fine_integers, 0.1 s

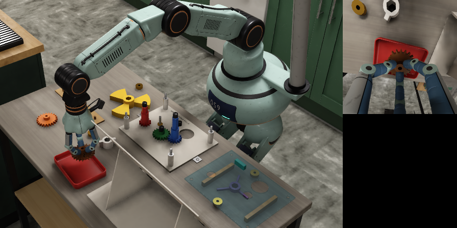R 634 4 74, -2 0 -100, 34 94 -1, 16, tips 0 -16 146, 14 8 146, -14 8 146. Base. Camera 1171 1030 1115, -51 -59 -63, -77 64 2
63407,376,7406,-5438,-30756,50,1610,0,-1638,14598,1427,771,14576,-1357,759,14613,0,0,0

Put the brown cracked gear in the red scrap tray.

64640,351,6406,-5462,-30852,20,135,0,-817,14207,609,286,14170,-369,81,14034,-10,-8,0
